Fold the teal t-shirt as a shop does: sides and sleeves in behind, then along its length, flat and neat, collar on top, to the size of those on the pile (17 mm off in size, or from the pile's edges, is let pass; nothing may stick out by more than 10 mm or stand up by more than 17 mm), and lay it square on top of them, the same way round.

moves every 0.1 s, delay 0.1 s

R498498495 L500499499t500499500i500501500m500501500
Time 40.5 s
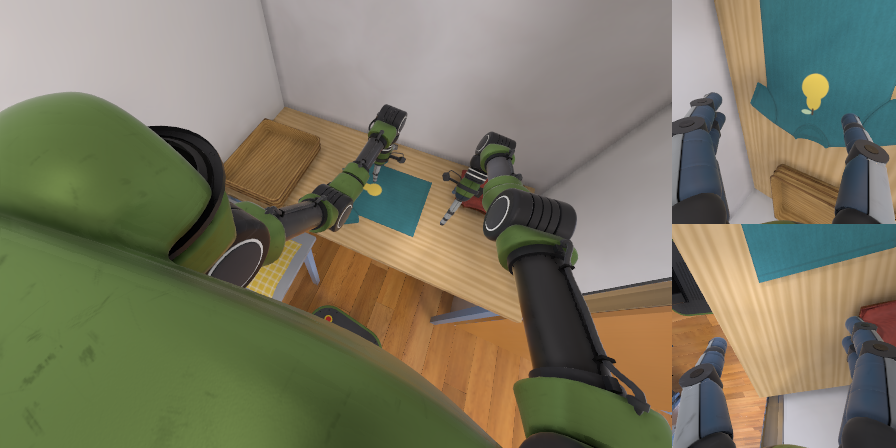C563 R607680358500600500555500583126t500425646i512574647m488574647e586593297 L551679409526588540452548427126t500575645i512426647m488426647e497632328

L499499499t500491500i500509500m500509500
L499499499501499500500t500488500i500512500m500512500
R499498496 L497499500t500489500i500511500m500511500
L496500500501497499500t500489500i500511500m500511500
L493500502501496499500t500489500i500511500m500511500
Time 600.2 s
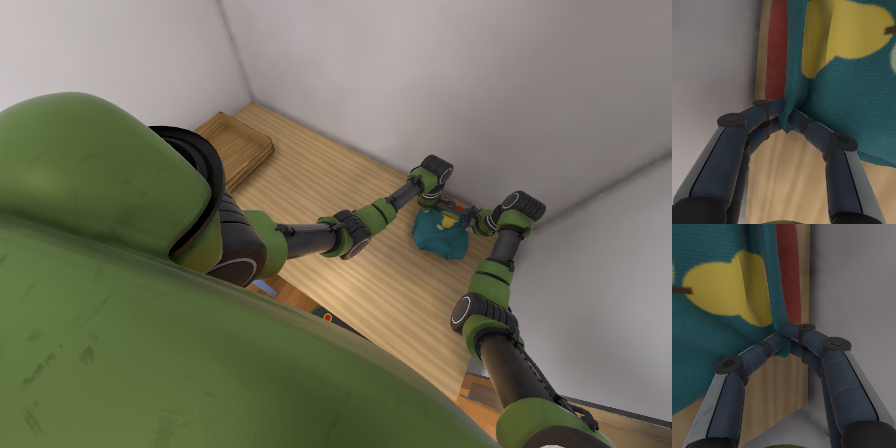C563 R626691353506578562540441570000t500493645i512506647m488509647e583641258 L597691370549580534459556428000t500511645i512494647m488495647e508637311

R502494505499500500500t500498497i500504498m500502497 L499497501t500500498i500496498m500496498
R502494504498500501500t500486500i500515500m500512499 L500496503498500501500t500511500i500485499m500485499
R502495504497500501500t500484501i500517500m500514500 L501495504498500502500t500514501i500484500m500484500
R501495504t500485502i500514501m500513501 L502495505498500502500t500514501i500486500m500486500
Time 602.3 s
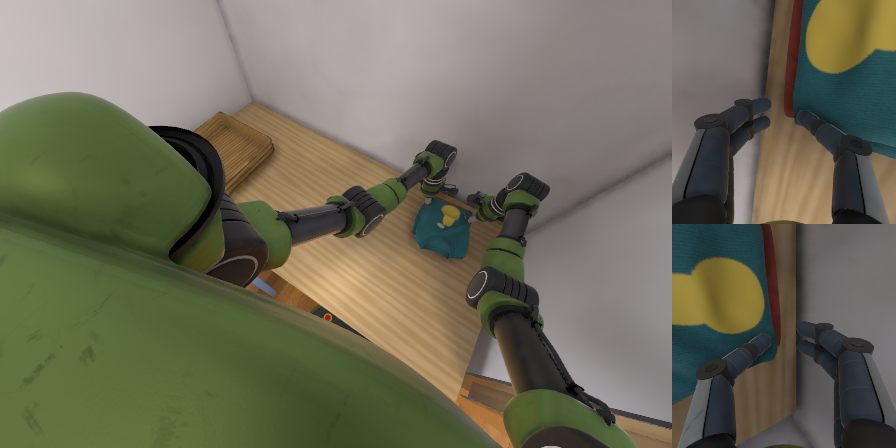C563 R630689363503582558542447573028t500477645i512522646m488522646e589629270 L600690380547583529457550425029t500523645i512478646m488478646e516625321

hold
R498499499
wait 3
R499498499
R499497498 L499497499499500500500
R498494497501500500500 L499494498
R498492496502499501500 L499491497498501499500
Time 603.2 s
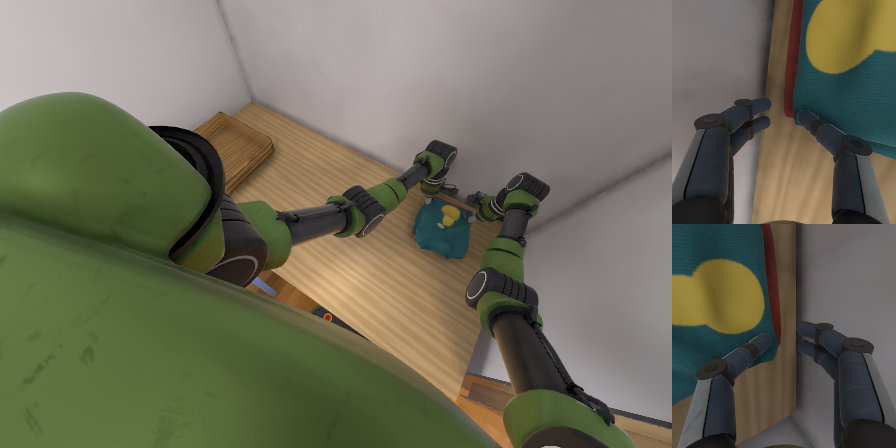C563 R630688363503582558542447573028t500477645i512522646m488522646e589630270 L600689380547584529457550425029t500523645i512478646m488478646e516625321

R497489494503499501500 L498488495498501499500
R496488491503499501500 L497487493498501499500
R494490487503499500500 L497489489499501499500
R492493484503499499500 L497493485
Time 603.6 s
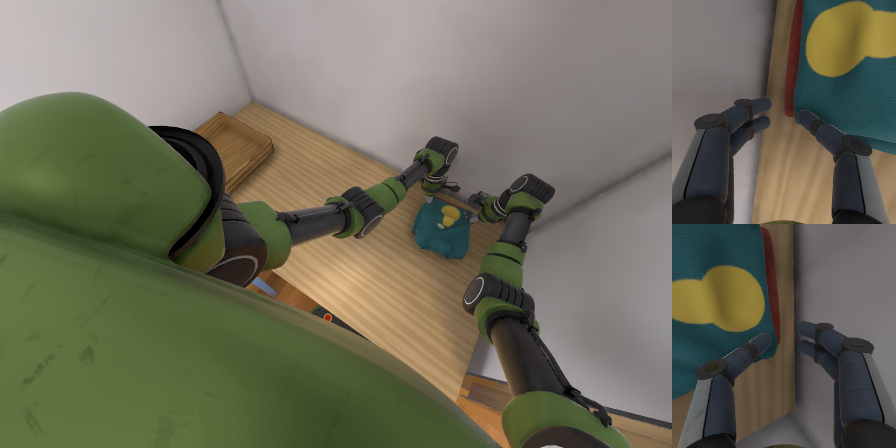C563 R629685361502580560542445572028t500477645i512522646m488522646e588632267 L600686378548584526457548424029t500523645i512478646m488478646e515625320

R491496481 L497496481
R491497481503500499500 L496498480501500499500
R491498481503500499500 L496498480
R491499481 L496498480
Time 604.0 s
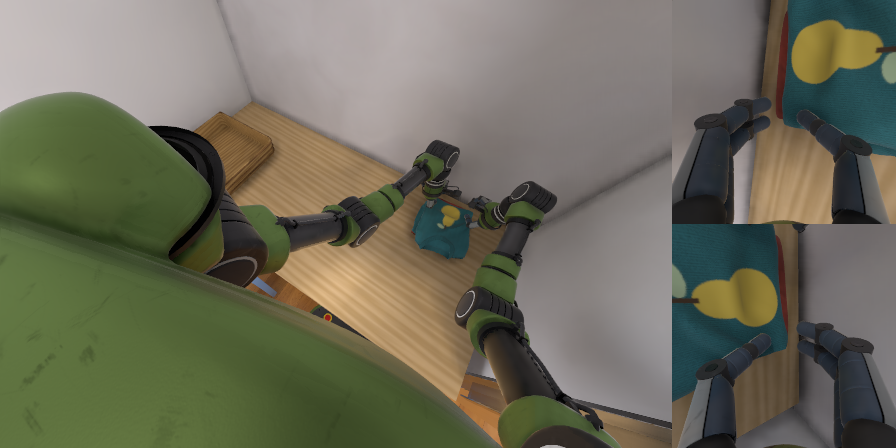C563 R626684355502578563541442570028t500477645i512522646m488522646e585638261 L599685372549583527457549424029t500523645i512478646m488478646e513630317

R490499480502500498500 L496498480
R490499480502500498500 L496498481501500499500
R490499481502500498500 L495499481
R491500482502500499500 L495500481
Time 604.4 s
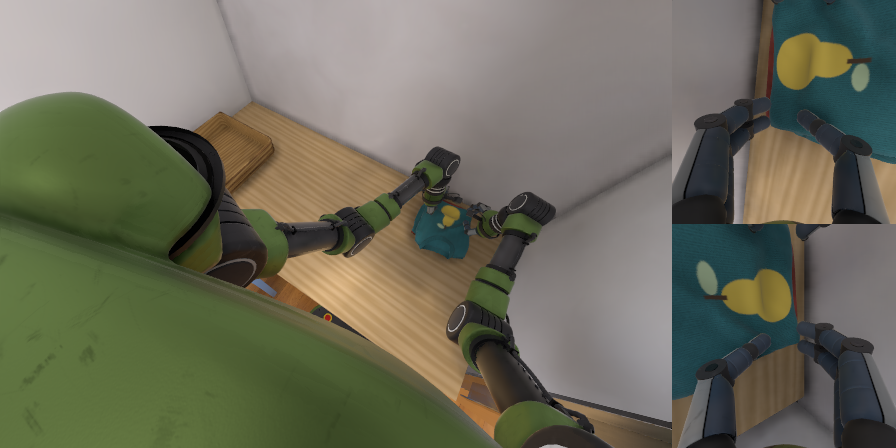C563 R623684348504576565540439569028t500477645i512522646m488522646e580644254 L598684366549583527457550425029t500523645i512478646m488478646e510635312

R493503485 L496503484500500500500
R495508487499500501500 L497509488499500501500
R497513492498500502500 L498513492498500501500
R498515495497500502500 L498516495497500502500
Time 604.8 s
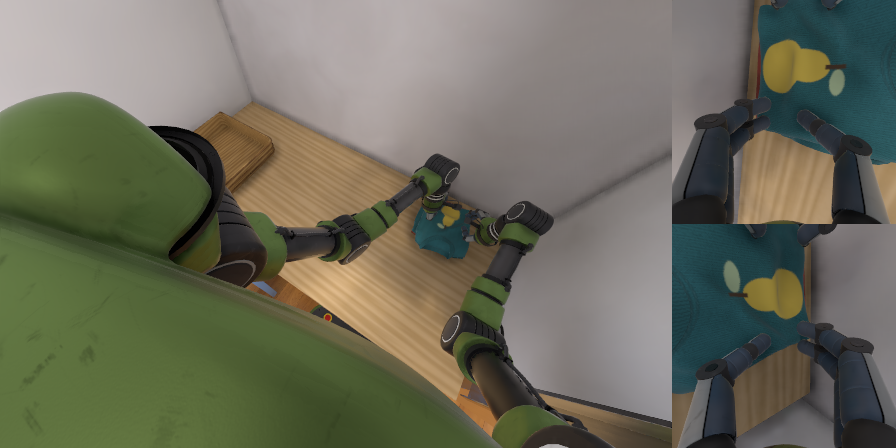C563 R621685344504576565539439569028t500477645i512522646m488522646e577647249 L597686361549583527457550425029t500523645i512478646m488478646e507638308

R499514497497500502500 L498515497
R499511498497500501500 L499512499498500501500
R499507499 L499507499
R499504500 L499504499
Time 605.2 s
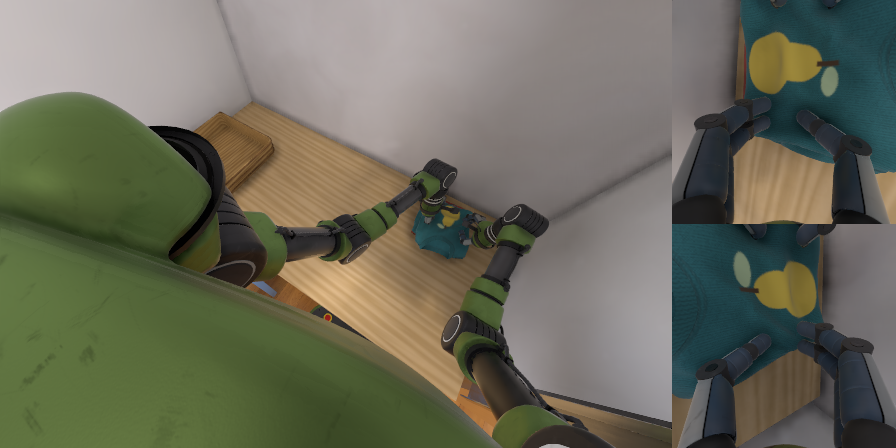C563 R621691342502578562541442571028t500477645i512522646m488522646e578647249 L597691360547585525456547423028t500523645i512478646m488478646e508638308

R499501501499500500500 L499501500
R500500502 L499500502
R500499504 L500499505
R500500506 L501499507
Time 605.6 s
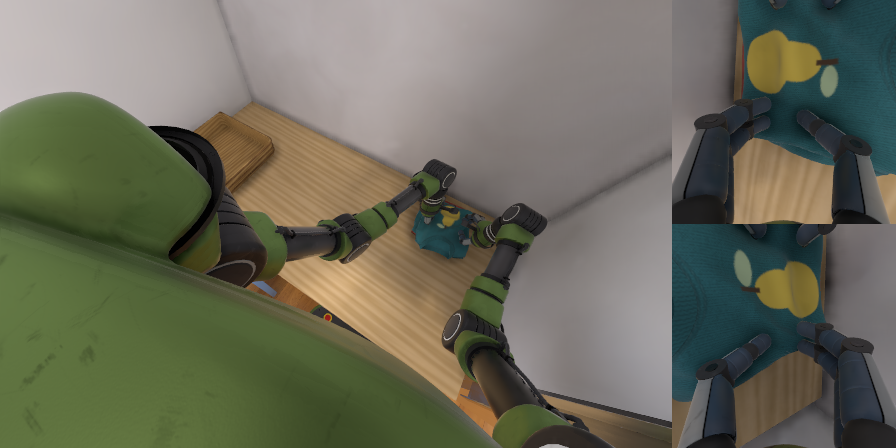C563 R621691343502579562541443571028t500477645i512522646m488522646e578647250 L597692360547585524456547423028t500523645i512478646m488478646e508638309

R500499508 L502499508
R500499508 L502500508
R500499508 L501500508
R500499507 L502499508
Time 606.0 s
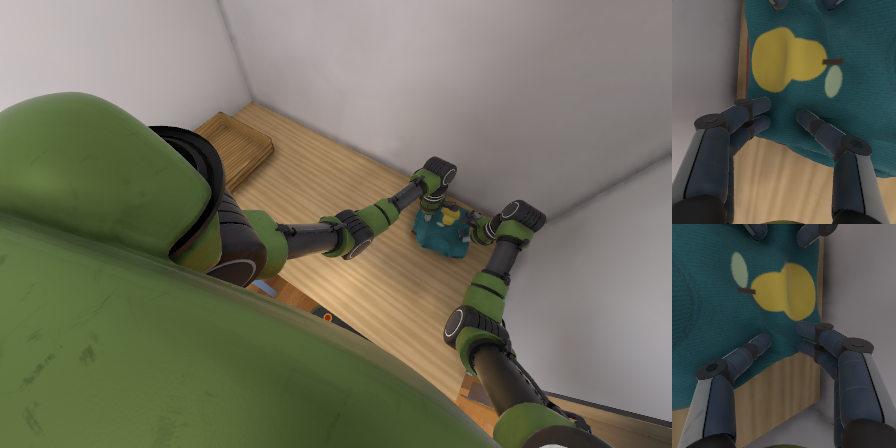C563 R621691346502579562541443571028t500477645i512522646m488522646e579645252 L598692363547585524456547423028t500523645i512478646m488478646e509636311

R500500506 L501499506
R500499505 L501499504
hold
hold
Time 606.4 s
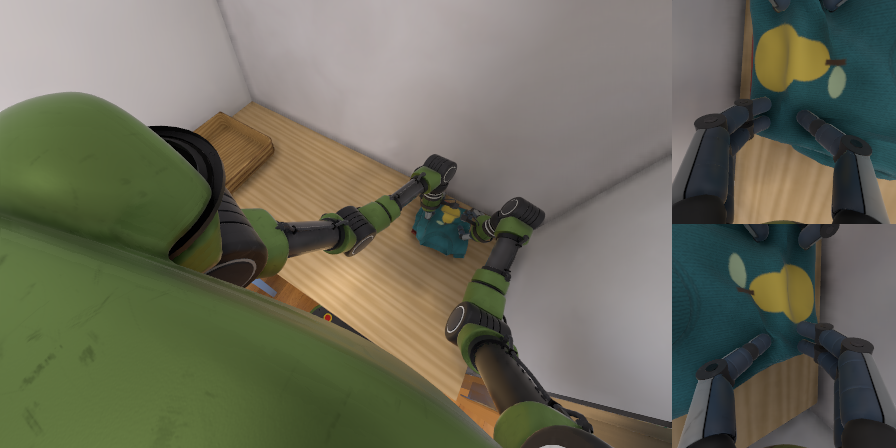C563 R622691348502579562541443571028t500477645i512522646m488522646e580644254 L598692365547585524456547423028t500523645i512478646m488478646e510634312

L499499500
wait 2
R499499499t500491500i500508500m500508500 L499498500t500509500i500492500m500492500
R499497499t500490500 L499497499t500511500
R499495499501500500500t500491500 L499495499501500499500t500511500m500494500
R498492498502500500500 L498493498502500499500t500507500
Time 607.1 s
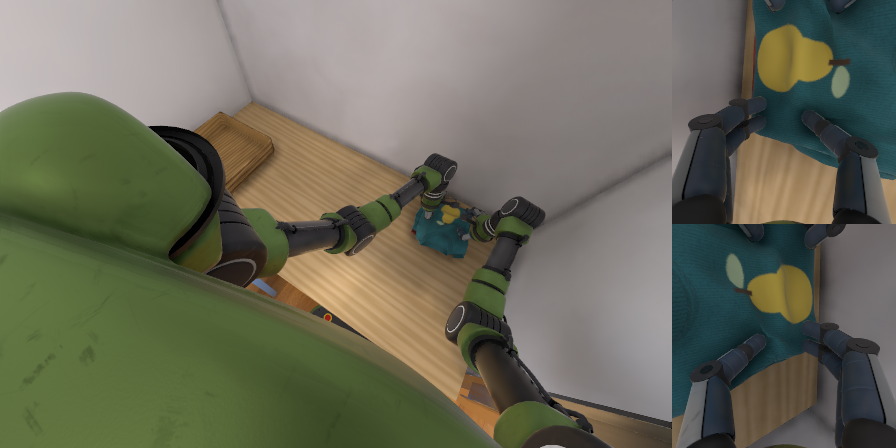C563 R622691348502579562541443571041t500470645i512528646m488528647e580644254 L598691365547585525456547423042t500531645i512472647m488471646e511634312

R498488496502500499500t500497500 L497489497503500498500
R497484494503500498500 L495485495504500498500
R496484490504500497500t500501500 L493484490505500497500t500499500
R494486485504500497500t500502500 L490485486506500497500t500496500
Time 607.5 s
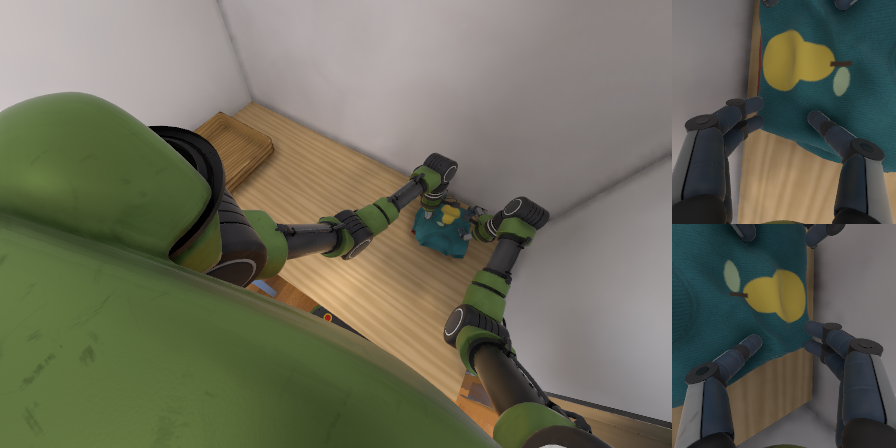C563 R621687347503577564540440570047t500466645i512530646m488530647e579645252 L598688364549583528457551425048t500535645i512470646m488470646e509636310

R492488480504500497500 L487488481507500497500
R491490477505501497500 L485490479507499497500
R490492476505501497500t500501500 L484492478507499497500
R490494475505501497500 L483493477507500497500t500499500
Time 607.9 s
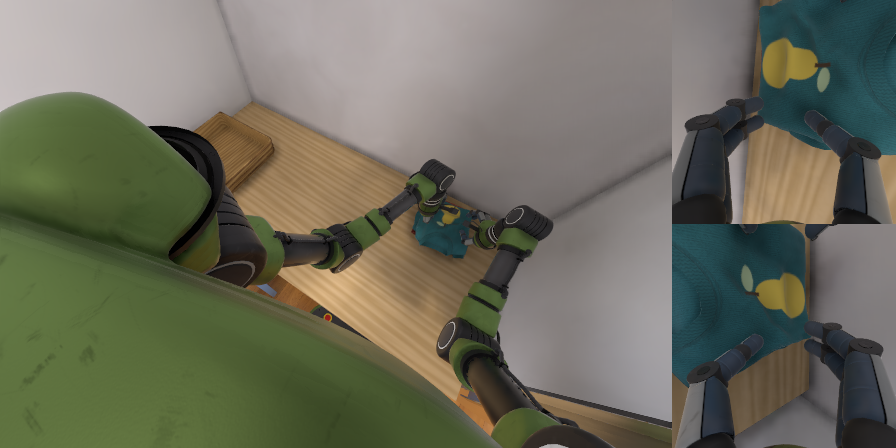C563 R619683340506573568538435566045t500468645i512530646m488530647e575649246 L594683358552578534460558429045t500532645i512470646m488470646e502643304

R490496475504500497500 L483496477507500497500
R490498475504500497500 L483498476506500497500
R490499476504500497500 L483499476506499497500
R490500476504501497500 L483499476506499497500
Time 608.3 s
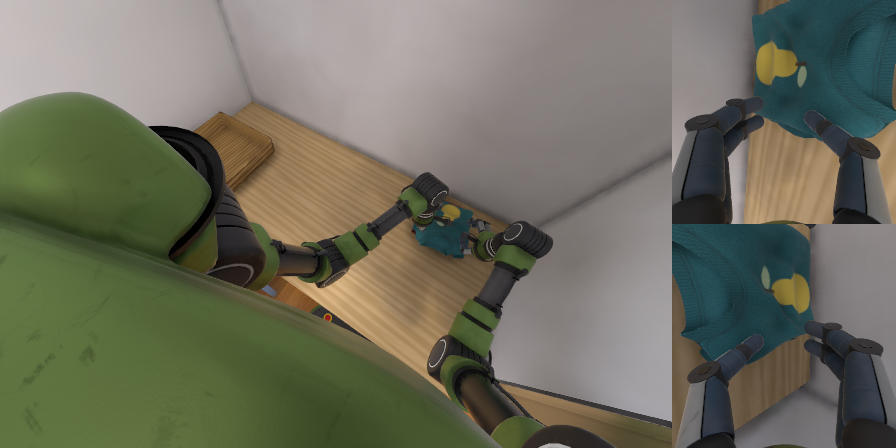C563 R615682331509569572536430562044t500469645i512530646m488530647e568654234 L587682350555573541462565434044t500531645i512470646m488470646e492650294

R490500476504501497500 L484500476506500497500
R490500476504500497500 L483500476506500497500
R490500476504500497500 L483500476506500497500
R490500475504500498500 L483500476506500497500
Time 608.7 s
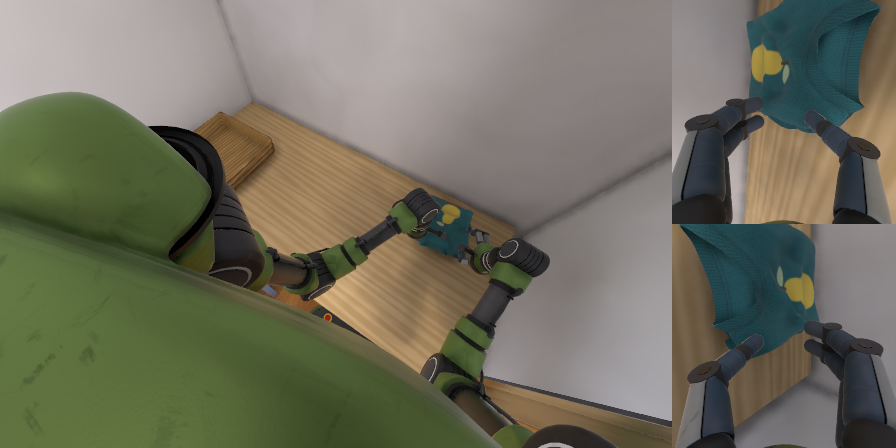C563 R613682324512565575534426559044t500469645i512530646m488530647e563656227 L583682343557568546465571439044t500531645i512470646m488470646e485653288

R489501475504500498500 L484500476506500497500
R489501476504500498500 L484500476506500497500
R490503477504501497500 L484502477505499497500
R491505478504501497500 L485505478505499497500
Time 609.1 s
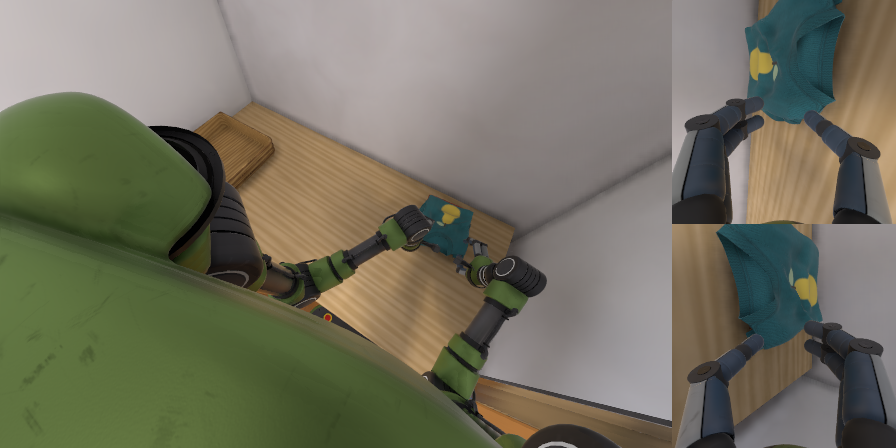C563 R609682316514561578532423555044t500469645i512530646m488530647e556657218 L577682335559563551467576444044t500531645i512470646m488470646e475656282

R492510480503501497500 L487510481505499497500
R493515483503501497500 L489515484506499498500
R494518486503502496500 L491517488505499499500
R495518489503502497500 L493517490504498499500
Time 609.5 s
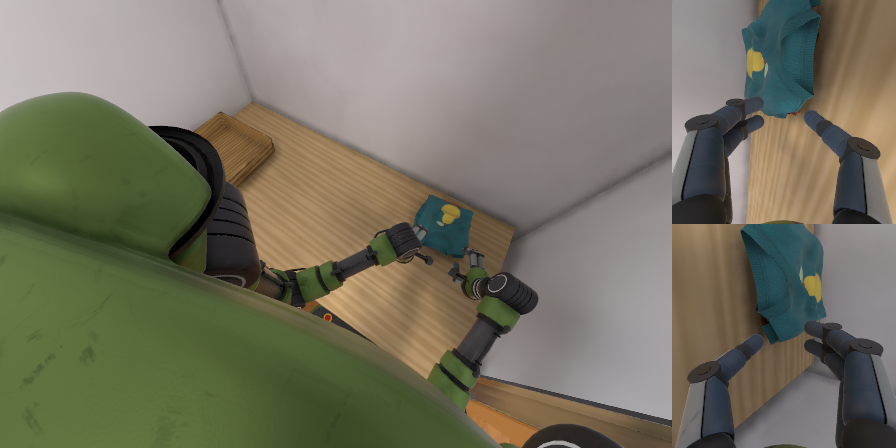C563 R607686309517558580530420552044t500469645i512530646m488530647e550657210 L573686329560558555471580448044t500531645i512470646m488470646e467657278

R496514491503501497500 L494515492503499499500
R497510493502501498500 L496511494502499499500
R498506495 L497507496
R498504497 L498503498501499500500
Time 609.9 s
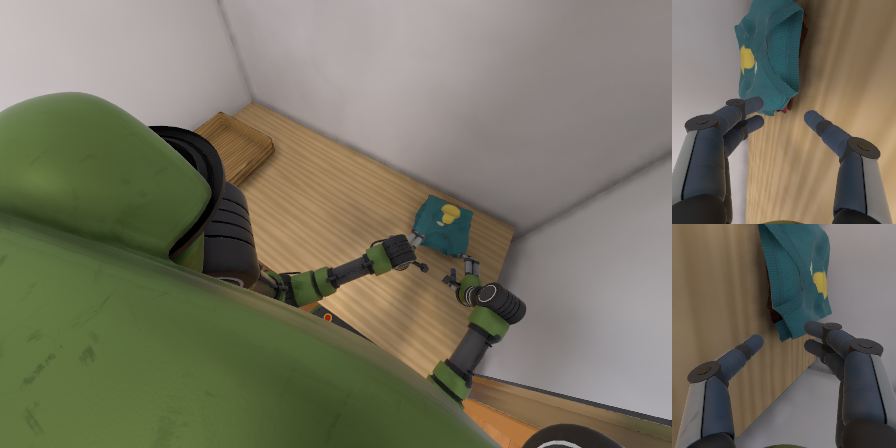C563 R606691307520555581528417549044t500469645i512530646m488530647e545656204 L571691326560555558472582451044t500531645i512470646m488470646e462657276

hold
L499500499
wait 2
R500499500t500499500i500501500m500501500 L499499500t500492500i500508500m500508500
R500500501 L500498501500501500500t500488500i500512500m500512500
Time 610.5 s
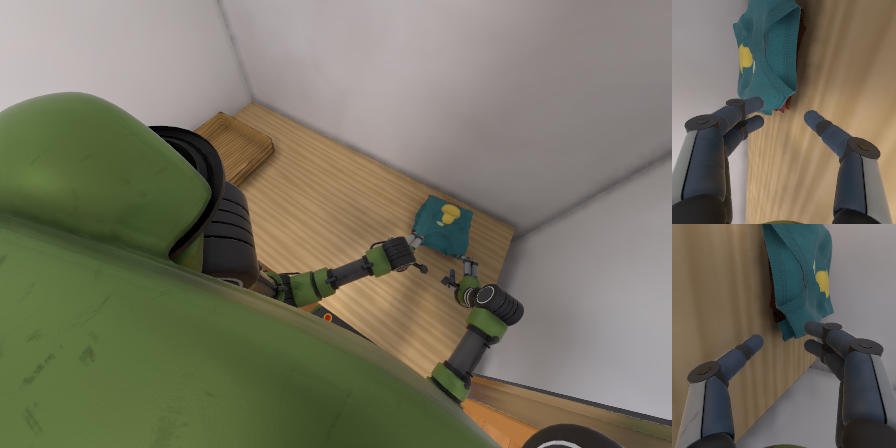C563 R606692306520555581528417549044t500469645i512530646m488530647e544656203 L571691326559555559472583451044t500531645i512470646m488470646e461657276

R501502502500501500500 L501496503499501500500t500497500i500501500m500501500
R502503504499501499500 L502493505497501500500t500493498i500505499m500505499
R504505506498502499500 L504490508496501501500t500497500i500503500m500503500
R506507508498502499500 L505488510495502502500t500494499i500506499m500506499
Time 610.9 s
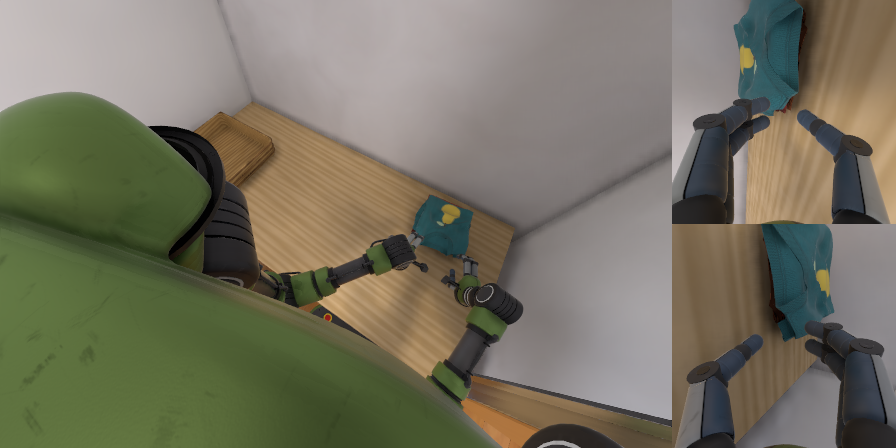C563 R606692307521555581528417549046t500468645i512531646m488531647e545656204 L572690327560556558472582450029t500523645i512476646m488477646e463657276

R507509509498503499500 L506487513494502502500t500487496i500511497m500510497
R507508509498503499500 L507487515494502502500t500500501i500502501m500501501
R506507508498502499500 L508490516493501502500t500498500i500502500m500502500
R505504507 L509493517494501503500t500506503i500497502m500497502
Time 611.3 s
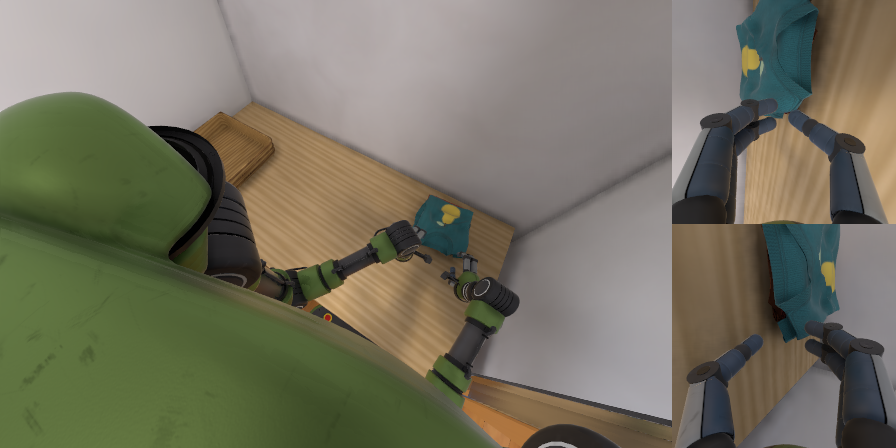C563 R609695310524557579529418550046t500468645i512531646m488531647e548657207 L574687331560561553469578446011t500513643i512485645m488485645e468657278

R504503506499501500500 L510496518493501503500
R503502505499501500500 L510498519494501503500t500503501
R503502505499501500500 L510498519494501503500i500499500
R503501505499501500500 L511498519494501502500
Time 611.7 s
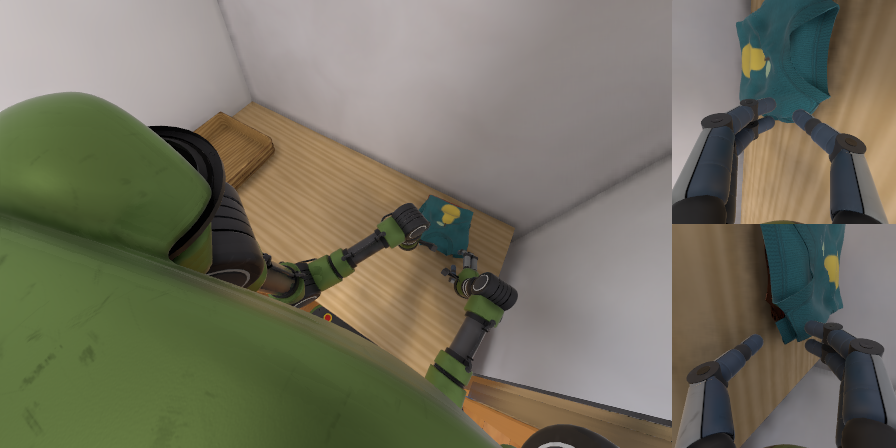C563 R611697312525558578529419551046t500468645i512531646m488531647e550657209 L577685337558567547465572440019t500518646i512483647m488483647e477656283

R503501505499501500500 L511498518494501502500
R503501505499501499500 L511499518493500503500
R503502506499501499500 L510500518493500503500
R504501507 L510501518493500503500
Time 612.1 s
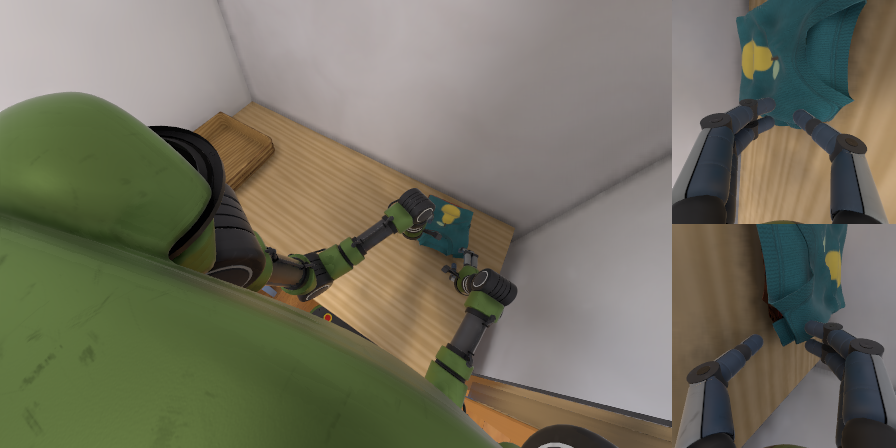C563 R612698314526559576530420552046t500468645i512531646m488531647e551657211 L581685344557572541463566435019t500519646i512482647m488482647e484653289

R505501510 L508505516494501503500
R506500512 L507510513494501503500
R507500514 L505514509494500503500
R507499514 L504515506495500503500
